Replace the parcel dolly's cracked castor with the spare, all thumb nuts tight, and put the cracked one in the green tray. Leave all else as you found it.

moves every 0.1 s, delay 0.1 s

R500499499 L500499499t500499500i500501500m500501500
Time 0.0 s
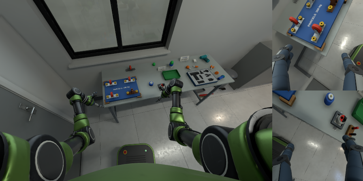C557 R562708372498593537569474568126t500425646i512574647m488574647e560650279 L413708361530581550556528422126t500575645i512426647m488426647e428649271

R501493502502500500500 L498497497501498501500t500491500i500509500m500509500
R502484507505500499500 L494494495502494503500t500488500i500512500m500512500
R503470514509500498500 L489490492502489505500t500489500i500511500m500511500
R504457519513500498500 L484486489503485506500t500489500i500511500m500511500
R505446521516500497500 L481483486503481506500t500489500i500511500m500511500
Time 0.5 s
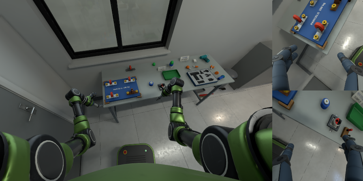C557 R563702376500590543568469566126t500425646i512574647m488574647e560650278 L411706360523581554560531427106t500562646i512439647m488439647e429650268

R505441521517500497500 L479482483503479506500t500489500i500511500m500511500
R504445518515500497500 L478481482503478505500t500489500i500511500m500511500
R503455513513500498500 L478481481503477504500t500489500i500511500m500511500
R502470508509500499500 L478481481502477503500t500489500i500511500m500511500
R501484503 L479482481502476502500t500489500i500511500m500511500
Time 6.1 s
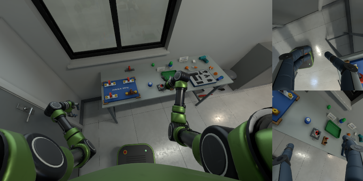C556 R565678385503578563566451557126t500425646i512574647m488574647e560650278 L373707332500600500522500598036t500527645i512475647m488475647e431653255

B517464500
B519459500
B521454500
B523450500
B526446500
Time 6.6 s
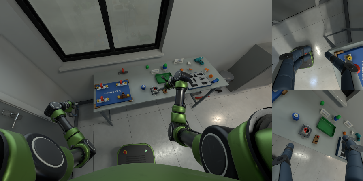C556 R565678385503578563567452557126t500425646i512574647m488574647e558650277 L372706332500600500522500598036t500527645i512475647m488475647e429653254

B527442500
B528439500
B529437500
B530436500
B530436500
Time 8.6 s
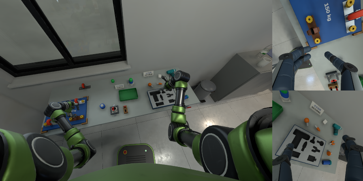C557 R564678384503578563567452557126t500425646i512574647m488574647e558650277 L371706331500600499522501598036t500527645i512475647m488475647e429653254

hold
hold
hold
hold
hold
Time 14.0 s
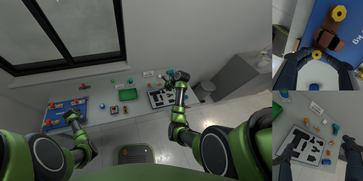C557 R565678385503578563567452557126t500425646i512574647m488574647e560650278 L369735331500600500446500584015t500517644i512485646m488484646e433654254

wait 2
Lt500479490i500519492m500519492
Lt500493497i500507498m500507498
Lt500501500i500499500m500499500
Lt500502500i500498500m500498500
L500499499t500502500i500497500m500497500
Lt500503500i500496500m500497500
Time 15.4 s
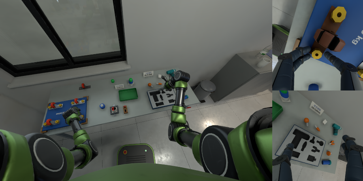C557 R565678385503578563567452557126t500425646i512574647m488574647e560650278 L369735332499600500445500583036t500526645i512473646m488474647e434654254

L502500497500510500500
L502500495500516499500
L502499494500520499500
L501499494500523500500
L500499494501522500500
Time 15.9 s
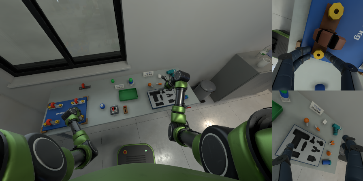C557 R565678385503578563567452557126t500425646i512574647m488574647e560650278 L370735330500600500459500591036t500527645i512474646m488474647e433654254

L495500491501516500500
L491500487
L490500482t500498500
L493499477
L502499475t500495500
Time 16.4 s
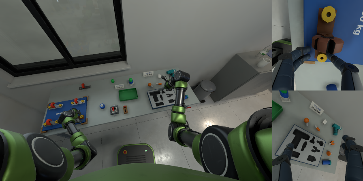C557 R565678385503578563567452557126t500425646i512574647m488574647e560650278 L368735327500600501478499598040t500531646i512474646m488474647e432654253

L512500476t500493499
L521500485t500492499
L526500497
L524499510
L517499519
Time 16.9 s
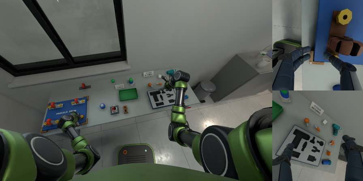C556 R565678385503578563567452557126t500425646i512574647m488574647e560650279 L371735320500600501478499597032t500523645i512474646m488474647e438655248

L507500524t500505501
L498500525t500508502
L487500519t500511502
L478499511t500512502
L475498500500500501500t500511502
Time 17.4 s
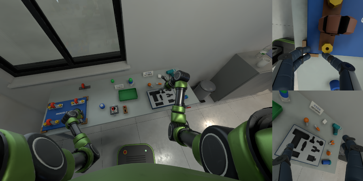C556 R564678385503578563567452557126t500425646i512574647m488574647e559650279 L374735328500600500479500598031t500521644i512474646m488474647e435654251

L478499490
L485499482
L492499478t500499500
L502498477t500496499
L511499478t500494499
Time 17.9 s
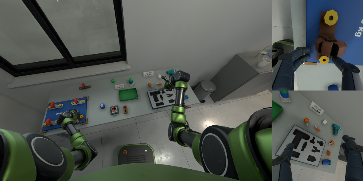C557 R565678385503578563567452557126t500425646i512574647m488574647e560650278 L367735325500600500479500598044t500535647i512474646m488474647e433654252

L520499487t500492499
L526500498t500492499
L528500509t500492498
L522500518t500499500
L509499525t500504501
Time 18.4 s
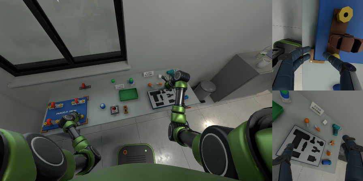C556 R565678385503578563567452557126t500425646i512574647m488574647e561650279 L373734321499600500478500597030t500521644i512474646m488474647e440655248

L499500526t500507502
L487500520t500510502
L478500512t500512503
L475499500t500511502
L478499490t500506501
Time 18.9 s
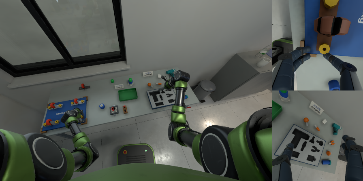C557 R564678385503578563567452557126t500425646i512574647m488574647e559650278 L373734329500600500479500598036t500527645i512474646m488474647e434654252

L485499482
L492498478t500499500
L502498477t500496500
L511499478t500495500
L520499487t500493499
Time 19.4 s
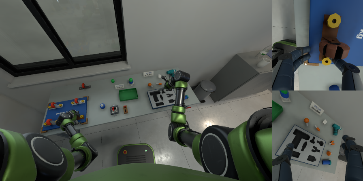C557 R565678385503578563567452557126t500425646i512574647m488574647e560650278 L367734323499600500478499598044t500534646i512474646m488474647e434654251

L527500498t500491499
L527500510t500494499
L519500519
L508500525t500504501
L499500526t500507502
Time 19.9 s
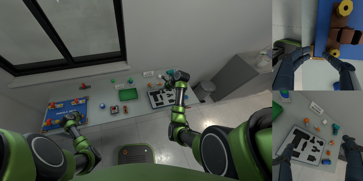C556 R564678385503578563567452557126t500425646i512574647m488574647e560650279 L374734323500600500478500598029t500520644i512474646m488474647e439655248

L487500521t500510502
L478499513t500513503
L475499501t500512502
L477499490
L484499482
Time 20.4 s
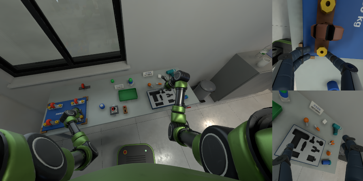C557 R564678385503578563567452557126t500425646i512574647m488574647e559650278 L370734328500600500479500598040t500531646i512474646m488474647e433654252

L492498478t500499500
L503499477t500497500
L512499479t500495499
L520499488t500493499
L526500498t500492499
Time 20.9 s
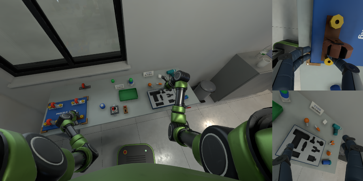C557 R565678385503578563567452557126t500425646i512574647m488574647e560650278 L367734321499600501478499598044t500534647i512474646m488474647e435654250

L527500510t500494499
L520500519
L509500525t500505501
L499500526t500508502
L487500521t500510503
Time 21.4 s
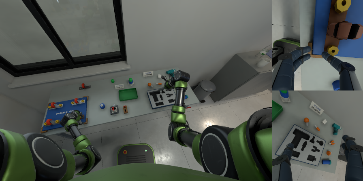C556 R564678385503578563567452557126t500425646i512574647m488574647e559650279 L375734324500600500478500598028t500518643i512474646m488474647e437655249

L479499514t500512503
L479499508t500510502
L486499505t500506501
Lt500501500
Lt500497499
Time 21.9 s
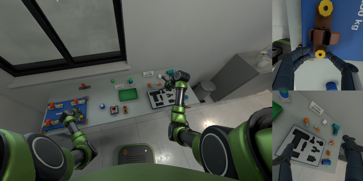C557 R565678385503578563567452557126t500425646i512574647m488574647e560650278 L370734329500600500479500598041t500531646i512474646m488474647e433654253

Lt500496499
Lt500496499
Lt500498500
L500500500
L501500498
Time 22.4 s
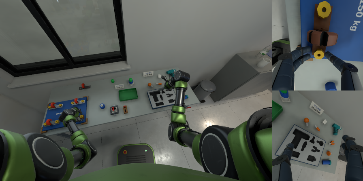C557 R564678385503578563567452557126t500425646i512574647m488574647e559650278 L370734330500600500479500598037t500528645i512474646m488474647e432653254

L502500496
L500500492
L495500488
L491499484
L491499480
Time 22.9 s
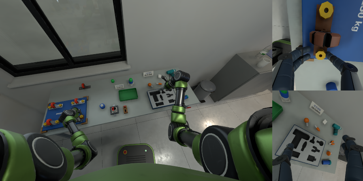C557 R565678385503578563567452557126t500425646i512574647m488574647e560650278 L369734329500600500479500598039t500529646i512474646m488474647e433654253

L496500477t500495499
L505500475t500493499
L515500479t500491498
L524500488t500490498
L527500501
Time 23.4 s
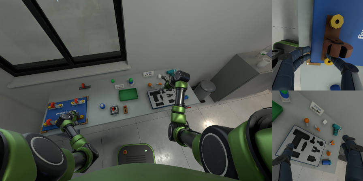C557 R565678385503578563567452557126t500425646i512574647m488574647e560650278 L368734321499600500478499598039t500530646i512474646m488474647e437654249

L523499512
L514500520t500502501
L506500524t500505501
L495500522t500508502
L485500518t500510502
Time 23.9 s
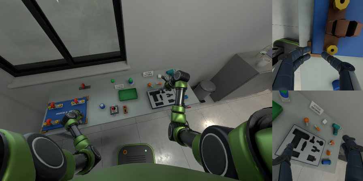C556 R564678385503578563567452557126t500425646i512574647m488574647e559650279 L375734325500600500478500598027t500518643i512474646m488474647e437655249

L479500509t500510502
L476499499t500509502
L481500488t500504501
L486499483t500501501
L489499482t500499500
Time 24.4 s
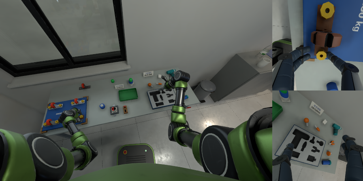C557 R565678385503578563567452557126t500425646i512574647m488574647e560650278 L369734328500600500479500598041t500532646i512474646m488474647e433654253

L490500485t500496499
L492500496t500495499
L496499513
L504499523t500497500
L516499525
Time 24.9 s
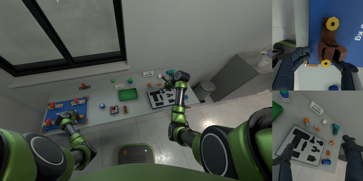C556 R564678385503578563567452557126t500425646i512574647m488574647e559650278 L365734325500600500479500598038t500529646i512474646m488474647e431653253

L525499517
L532499505
L526499496
L510499493
L494499494
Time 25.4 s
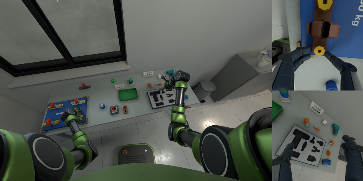C557 R565678385503578563567452557126t500425646i512574647m488574647e560650278 L374734330500600500479500598036t500527646i512474646m488474647e435654252

L484499496
L482500495
L484499491
L488499486t500499499
L491499483t500498499
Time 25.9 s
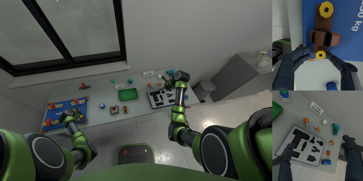C557 R565678385503578563567452557126t500425646i512574647m488574647e560650278 L370734329500600500479500598038t500529646i512474646m488474647e433654253

L493500482t500496499
L492501485t500495499
L493501497500504500500
L494500514500512500500t500497499
L502498524500514500500t500500501
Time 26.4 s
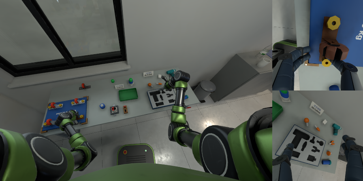C556 R565678385503578563567452557126t500425646i512574647m488574647e560650278 L365734324500600500479500598036t500526645i512474646m488474647e432654253

L514497524500511500500t500501501
L519498517
L515498508t500501500
L508498503
hold
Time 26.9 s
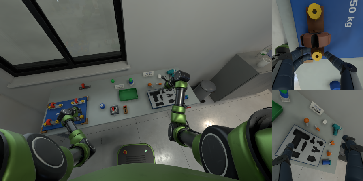C557 R565678385503578563567452557126t500425646i512574647m488574647e560650278 L369734331500600500492500600036t500527646i512474646m488474647e430653256

hold
hold
hold
hold
Lt500495500i500504500m500505500
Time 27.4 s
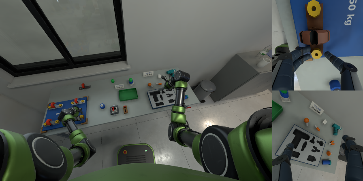C557 R565678385503578563567452557126t500425646i512574647m488574647e560650278 L370733332500600500492500600036t500527646i512474646m488474647e430653256

hold
Lt500495500i500504500m500505500
Lt500495500i500504500m500505500
Lt500495500i500504500m500505500
Lt500495500i500504500m500505500
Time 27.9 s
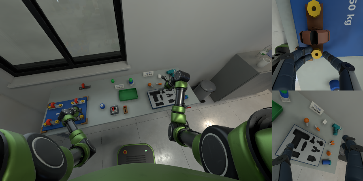C557 R565678385503578563567452557126t500425646i512574647m488574647e560650278 L370733332500600500492500600025t500521646i512478646m488479647e430653256

Lt500499500i500504501m500501500
Lt500499499i500499500m500501499
Lt500494498i500502499m500505498
Lt500490497i500505498m500508498
Lt500488496i500508497m500510497
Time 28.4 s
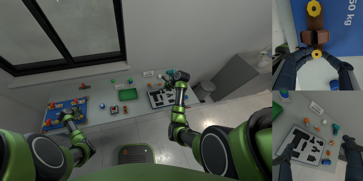C557 R565678385503578563567452557126t500425646i512574647m488574647e560650278 L370733332500600500492500600021t500519646i512481647m488481647e430653256

hold
L500499499500496500500
L500499499500490500500
L500499499500483500500
L500499499500480500500
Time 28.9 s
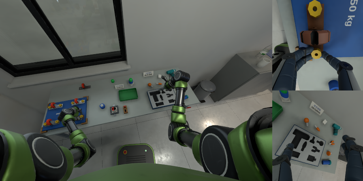C557 R565678385503578563567452557126t500425646i512574647m488574647e560650278 L370733332500600500488500599019t500517645i512481646m488481647e431653256

L500499499500478500500
L500499499500478500500
L500499498500478500500
L500499498500479500500
L500497499501482501500
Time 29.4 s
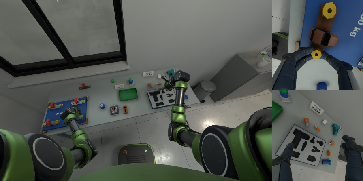C557 R565678385503578563567452557126t500425646i512574647m488574647e560650278 L370733332500600500459500591019t500517645i512482646m488481647e433653254

L501494499500487501500
L501493499
L500495499500497500500
L500497499
hold
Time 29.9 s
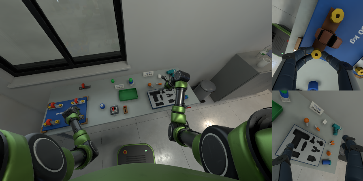C557 R565678385503578563567452557126t500425646i512574647m488574647e560650278 L370732332500600500444500583019t500517645i512482646m488481647e434654254

hold
hold
L500499501500503500500
L499499504500508500500
L498498508500514500500
L497498512500518500500
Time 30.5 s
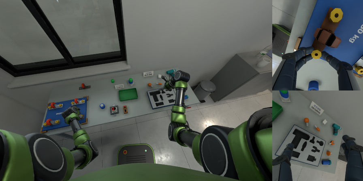C557 R565678385503578563567452557126t500425646i512574647m488574647e560650278 L369732332500600500446500584019t500517645i512482646m488481647e434654254

L497498514500521500500
L496498517501522500500
L496501522501519500500
L494503526501514500500
L495508524500508500500
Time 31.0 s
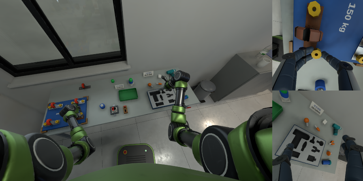C557 R565678385503578563567452557126t500425646i512574647m488574647e560650278 L368731339500600500472500596019t500517645i512482646m488481647e429652259

L496511519
L498510511
hold
hold
hold
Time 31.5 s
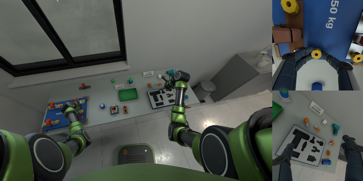C557 R565678385503578563567452557126t500425646i512574647m488574647e560650278 L366735346500600500478500598019t500517645i512482646m488481647e423649267

hold
hold
Lt500495498i500504499m500505498
Lt500501500i500501500m500501500
Lt500501500i500498500m500498500
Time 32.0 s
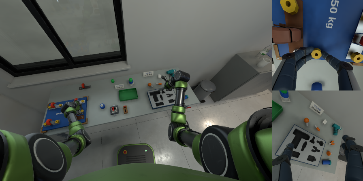C557 R565678385503578563567452557126t500425646i512574647m488574647e560650278 L366735346500600500478500598020t500518645i512481646m488481647e423649267

Lt500502500i500497500m500497500
Lt500503500i500496500m500496500
Lt500508500i500493500m500494500
Li500495500m500496500
Li500498500
